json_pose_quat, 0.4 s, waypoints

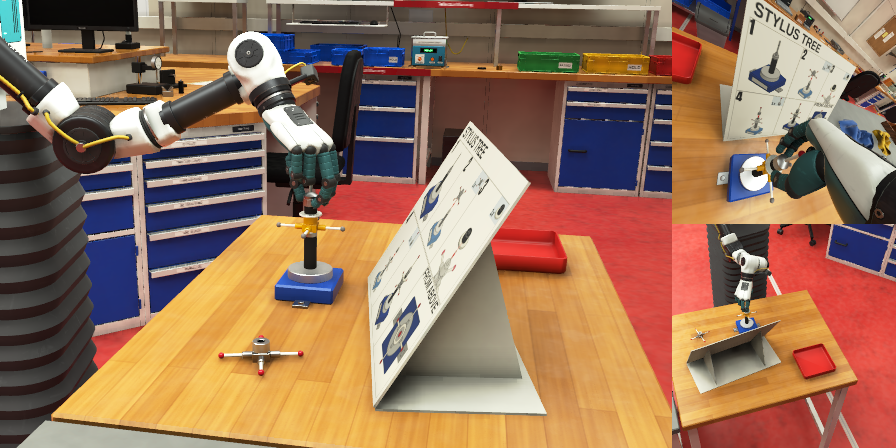R 601 -257 155, 0 1 -100, 73 -68 -1, 25, tips 15 27 124, 24 67 125, 6 67 126, -10 41 65, -22 40 58. Base. Camera 619 -1398 437, 2 96 -28, 100 -1 2
{"arm": {"position": [0.601, -0.257, 0.155], "rotation": [0.005, -0.917, -0.398, -0.004], "gripper": 0.025, "thumb": [0.015, 0.027, 0.124], "index": [0.024, 0.067, 0.125], "middle": [0.006, 0.067, 0.126], "ring": [-0.010, 0.041, 0.065], "little": [-0.022, 0.040, 0.058]}, "base": [0.000, 0.000, 0.000]}

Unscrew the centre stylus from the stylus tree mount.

{"arm": {"position": [0.602, -0.258, 0.155], "rotation": [-0.001, -1.000, 0.021, 0.000], "gripper": 0.024, "index": [0.024, 0.065, 0.125], "middle": [0.006, 0.067, 0.125], "ring": [-0.010, 0.040, 0.066], "little": [-0.022, 0.039, 0.060]}, "base": [0.000, 0.001, 0.001]}
